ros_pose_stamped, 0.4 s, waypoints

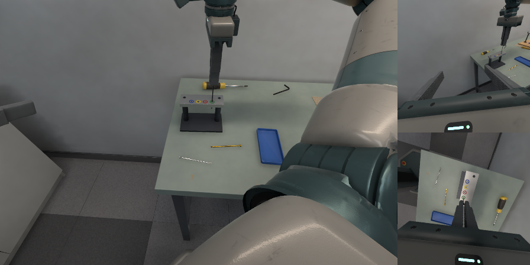R 430 -389 992, 0 0 -100, 79 -62 0, 5. L 551 46 1075, 42 -83 -37, -89 -45 -1, 128. Camera 113 -52 1285, 50 -44 -75, -66 -75 0
right_pose: {position: {x: 0.4303, y: -0.3891, z: 0.9915}, orientation: {x: -0.899, y: -0.438, z: -0.001, w: 0.001}}
right_gripper: {position: 0.0047}
left_pose: {position: {x: 0.5514, y: 0.0459, z: 1.0751}, orientation: {x: 0.702, y: -0.435, z: 0.482, w: 0.291}}
left_gripper: {position: 0.1280}

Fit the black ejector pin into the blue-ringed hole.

right_pose: {position: {x: 0.4342, y: -0.3841, z: 1.0306}, orientation: {x: -0.899, y: -0.437, z: 0.000, w: 0.000}}
right_gripper: {position: 0.0000}
left_pose: {position: {x: 0.5514, y: 0.0459, z: 1.0750}, orientation: {x: 0.702, y: -0.435, z: 0.483, w: 0.290}}
